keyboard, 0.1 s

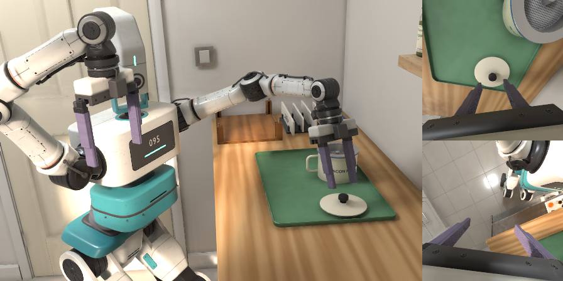R -232 353 898, 0 100 0, 54 0 84, 128. L 327 574 1108, 14 94 -32, 92 0 40, 62. Base. Camera 658, -2 36 93, 100 7 0

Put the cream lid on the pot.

L> f11
